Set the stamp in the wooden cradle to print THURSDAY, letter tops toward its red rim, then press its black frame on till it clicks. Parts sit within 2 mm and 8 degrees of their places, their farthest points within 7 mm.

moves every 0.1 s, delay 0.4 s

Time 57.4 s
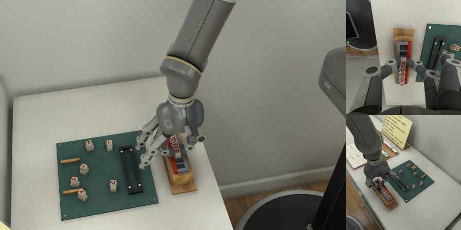C546 R498733442497600500403497478008t500483675i530596676m500515678r470595676e538573433

Rt500499500i500501500m500501500
Rt500498500i500501500m500502500
Rt500497500m500503500
Rt500497500m500503500
Rt500497500m500503500
hold
R500499500m500502500
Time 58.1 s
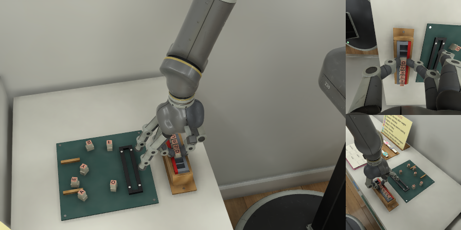C546 R498733442497600499403497478013t500481676i530596676m500517678r470595676e538573433

R500492500
R498484499500501500500i500513493r500513493
R484482493500506500500t500499500i500516490r500517491
R468485487500512500500i500516490r500520488
R456494481500517500500i500514490r500516489
R449501479500519500500i500513490r500513490
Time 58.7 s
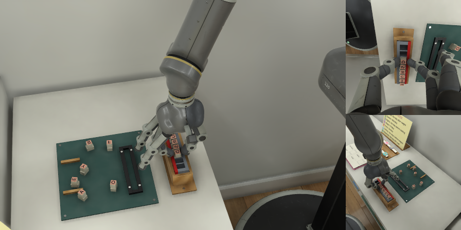C546 R497730442497600499403497478019t500478676i530596676m500520678r470595676e540570432

R447504478500519500500i500510492r500509493
R447504478500519500500
R447504478500520501500i500503497r500502498
R447504479500520501500
R450505480500518501500i500501499
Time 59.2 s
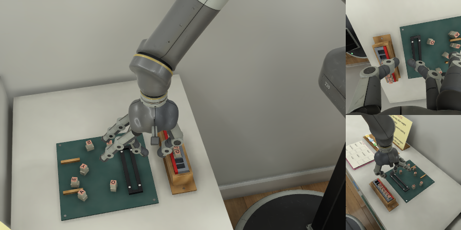C546 R476726433497600500400497506020t500477676i530620661m500521678r470621660e535579418

R454508481500516501500
R464513485500513502500e486538490
R476517490500509502500
R488516495499505501500
R495512500
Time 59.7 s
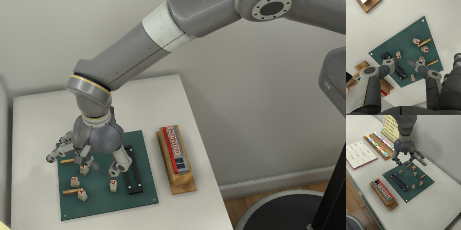C546 R448729421498600502409498542020t500477676i530624657m500521678r470624657e525601408

R499506501
R500502500
R500500500500500501500
hold
hold
